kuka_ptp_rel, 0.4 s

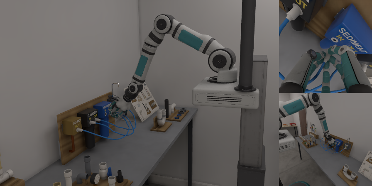R joints 5 52 105 2 -18 99, 723 -59 195, 66 -7 -75, -24 -96 -12, 9, tips 0 -11 146, 23 -8 146, 10 11 147, -5 11 143, -9 -3 144. Torso joints 937. Base. Camera -104 1436 711, 39 -90 -22, -92 -39 -4

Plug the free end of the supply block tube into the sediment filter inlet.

PTP_REL {A1 -0.23, A2 0.34, A3 -1.29, A4 0.78, A5 1.45, A6 -0.69}
GRIP(24.9)
SET_thumb({thumb_x 0.0, thumb_y -10.3, thumb_z 13.3})
SET_index({index_x 12.0, index_y -4.2, index_z 19.1})
SET_middle({middle_x 6.9, middle_y 9.1, middle_z 22.2})
SET_ring({ring_x -8.1, ring_y 10.2, ring_z 19.3})
SET_little({little_x -11.3, little_y -4.0, little_z 20.3})
